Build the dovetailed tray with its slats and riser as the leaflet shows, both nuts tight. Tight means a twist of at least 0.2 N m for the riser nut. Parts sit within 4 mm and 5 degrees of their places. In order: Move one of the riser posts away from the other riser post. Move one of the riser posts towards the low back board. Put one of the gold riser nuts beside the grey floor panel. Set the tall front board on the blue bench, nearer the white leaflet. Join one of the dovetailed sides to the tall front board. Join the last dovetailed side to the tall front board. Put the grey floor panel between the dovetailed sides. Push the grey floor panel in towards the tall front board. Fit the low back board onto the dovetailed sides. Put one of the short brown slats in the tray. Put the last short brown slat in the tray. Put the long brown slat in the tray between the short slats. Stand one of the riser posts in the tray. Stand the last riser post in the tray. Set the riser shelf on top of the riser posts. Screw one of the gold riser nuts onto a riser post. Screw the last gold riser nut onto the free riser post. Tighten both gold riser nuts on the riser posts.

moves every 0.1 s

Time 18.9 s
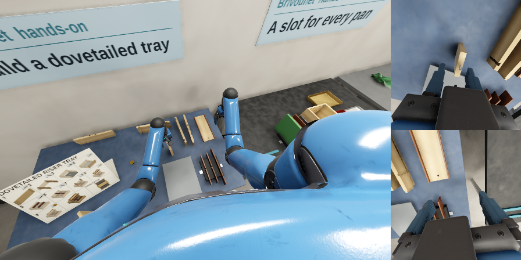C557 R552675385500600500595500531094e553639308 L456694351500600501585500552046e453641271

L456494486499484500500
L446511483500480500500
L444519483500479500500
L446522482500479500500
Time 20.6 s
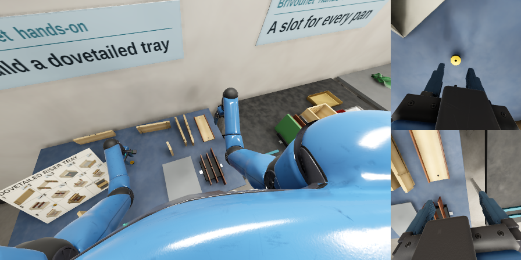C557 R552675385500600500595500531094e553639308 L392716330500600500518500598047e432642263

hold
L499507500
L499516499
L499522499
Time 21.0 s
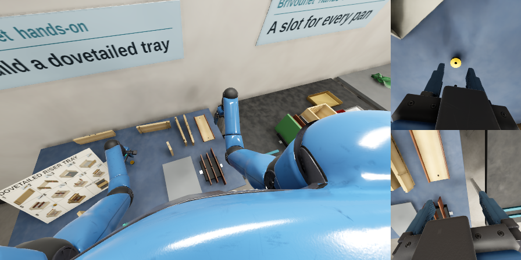C557 R552675385500600500595500531094e553639308 L392719330500600499518500598047e432641264

L498525500
L499522500
L500515500
L500507500
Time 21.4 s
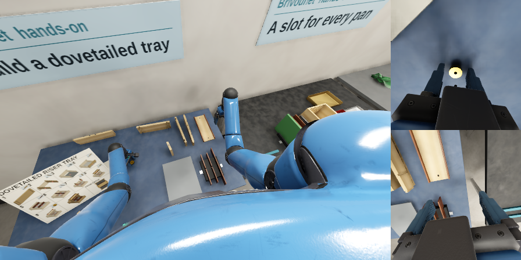C557 R552675385500600500595500531094e553639308 L392729330500600499518501598047e430639267

hold
hold
L500500500501500500460
L500500500500500500460
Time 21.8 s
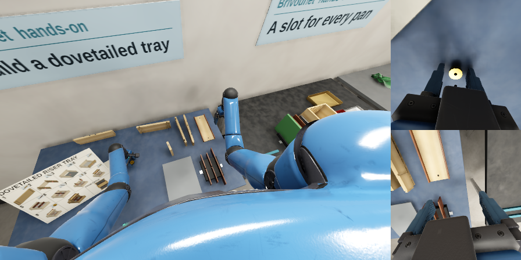C557 R552675385500600500595500531094e553639308 L391730330500600500518500598047e429639267

L500500500500500500460
hold
L500500499500500500463
hold
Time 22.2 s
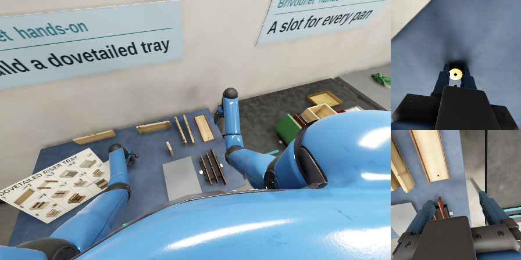C557 R552675385500600500595500531094e553639308 L391730330500600500518500598026e430639267

hold
hold
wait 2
L503487501
L509475502
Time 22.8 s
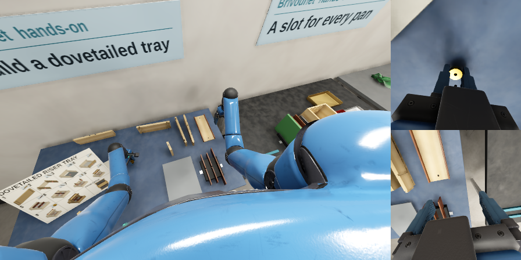C558 R552675385500600500595500531094e554639308 L393726330500600500518500598026e431640266

L526471504
L542470507
L552471510
L557473511
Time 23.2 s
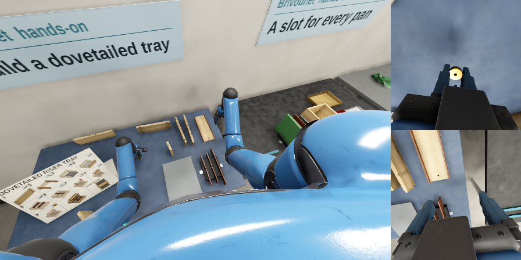C557 R552675385500600500595500531094e553639308 L411713334499600500518500598026e439644261

L558474511
L557474511
L557474511
L558474510
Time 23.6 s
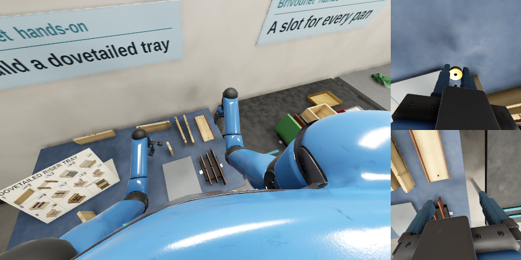C557 R552675385500600500595500531094e553639308 L437702339499600500518500598026e447645259

L558474511
L558477511
L559490511
L558507511500501500500
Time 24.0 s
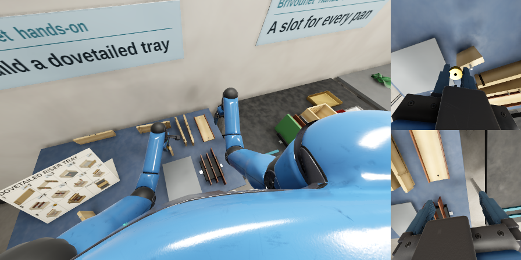C557 R552675385500600500595500531094e553639308 L462696344499600500518500598026e454644264

L548528510
L538545508
L530552506
L524552504
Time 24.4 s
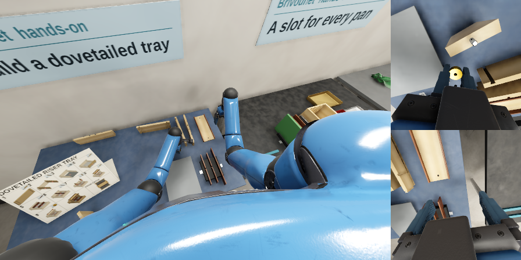C557 R552675385500600500595500531094e553639308 L478715347499600499518501598026e460640270

L514545502
L504536501
L500524500
L499514500
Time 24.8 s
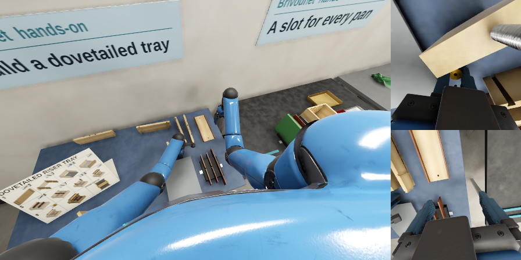C558 R552675385500600500595500531094e553639308 L481729347499600500519500598026e463636277

L500507500
hold
hold
hold
L500501499500500500515
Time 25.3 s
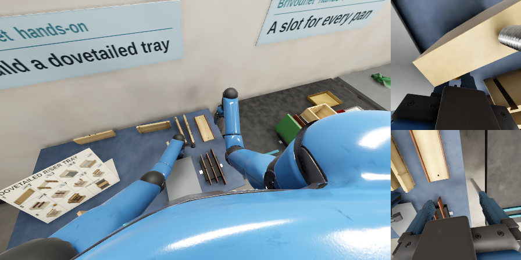C557 R552675385500600500595500531094e553639308 L481730348499600500519500598026e464636278

L500501499500500499514
hold
L500500500500500500500
R497499495 L500492500
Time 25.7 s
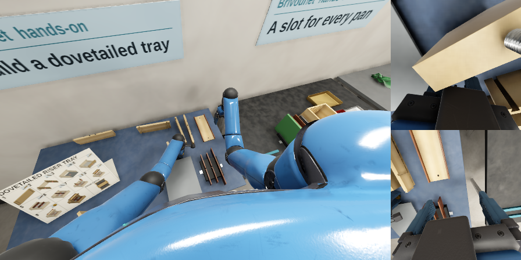C557 R552675385500600500595500531094e553639308 L481731347500600500519500598041e463636278

R491499487501500500500 L500481500
R484500477502500500500 L498467499500500500510
R478500468504500501500 L496454498500499500500
R475499464506500501500 L487448496500497500500
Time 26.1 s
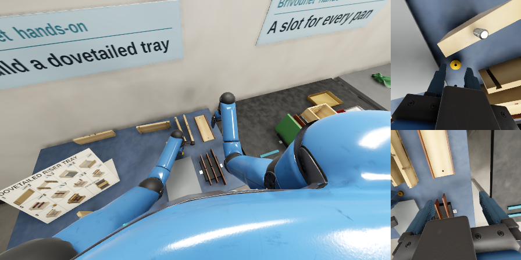C558 R545675375500600504595499531094e551643298 L480716347500600501518500598046e461640271

R474499462505500501500 L472450493499494500500
R474500462504500501500 L459455491499491500500
R474500464503500502500 L453459490499489500500
R478500470 L449466489499489500500
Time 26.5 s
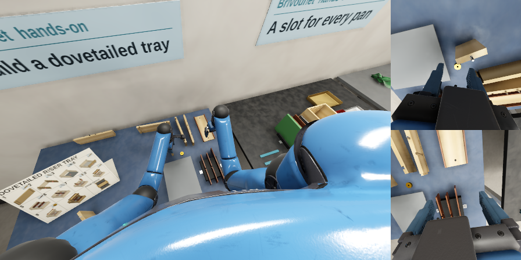C557 R534675359498599511595499531094e551648281 L464696344500600501506499600050e455643265

R484500477500500501500 L445473488499488501500
R490500486500500501500 L442477487499487501500
R496500495 L441479487499487500500
L441480488500487500500
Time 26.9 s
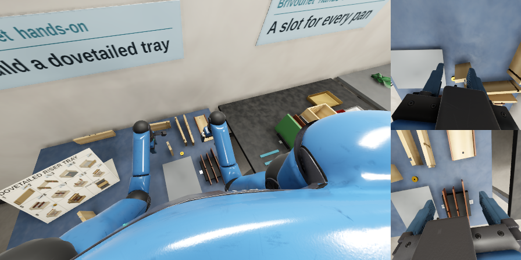C557 R529675352497599512595499531094e551649275 L439685338501600500487500599050e448645261

L441480488501487501500
R500500500 L440480488502487502500
L439479488504486503500
L439479488505486503500
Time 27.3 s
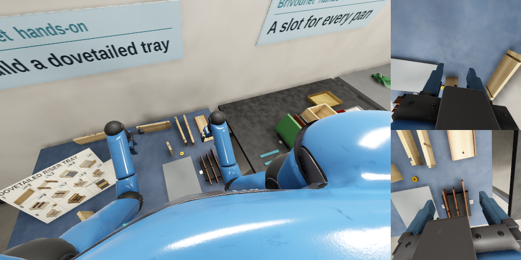C557 R529675352497599511595500531094e551649275 L413675333498600504467495594050e441644260

L440480488505487503500
L440480488505487503500
L439479488504487503500
L440479488503487503500
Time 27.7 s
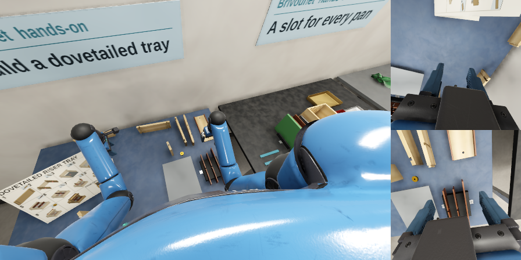C557 R529675352497599511595500531094e551649275 L390668328494599511451488586050e431642261

L440480488502487503500
L440482487501487502500
L440483486500486500500
L442484486498487499500
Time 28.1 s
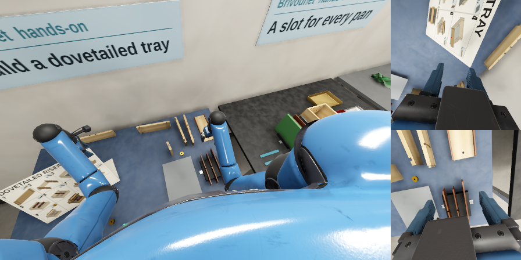C557 R529675352497599511595500531094e551649275 L360658321489599511433485573050e417636265

L444485487497488497500
L454488489497489496500
L468492492497492497500
L482495495498496498500
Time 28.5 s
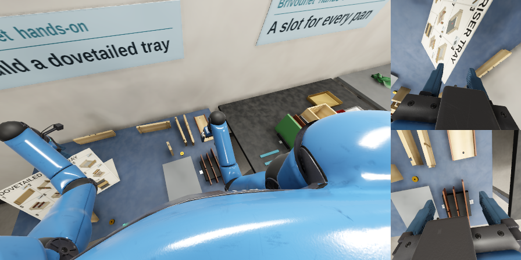C557 R529675352497599512595500531094e551649275 L341654317493600506422491562050e402625269

L493497498
hold
hold
hold
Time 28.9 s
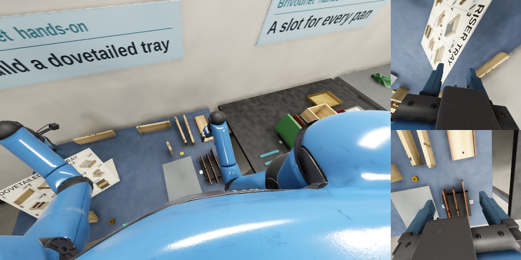C557 R529675352497599511595500531094e551649275 L338653316494600504421493561050e400624269

hold
B500500499
B499501494
B498502483
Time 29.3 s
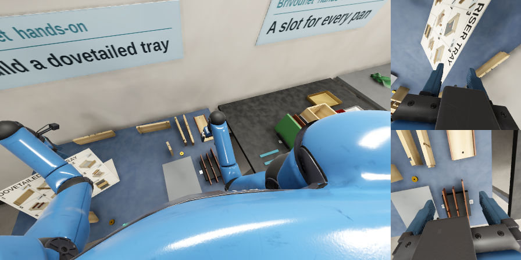C557 R529675352497599511595500531094e551649275 L338653316494600504421493561050e401624269

B496503471
B495504460
B493505449
B492506441
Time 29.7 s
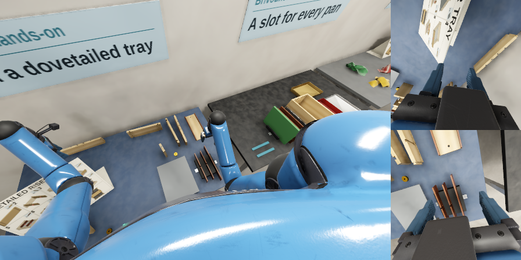C557 R529675352497599511595500531094e552649273 L338653316494600505421493561050e402624271

B492506435
B491507429
B490508426
B490508425
